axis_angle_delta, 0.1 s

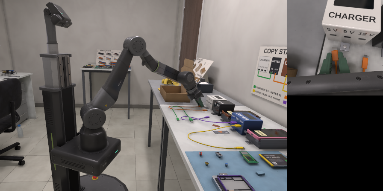R 597 426 17, 47 35 -81, 60 -80 0, 15. Base. Camera 596 -755 382, -31 91 -27, 94 33 4

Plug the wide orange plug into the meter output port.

position: -0.1 -0.3 0.6; gripper: 0.0
base: 0.0 0.0 0.0
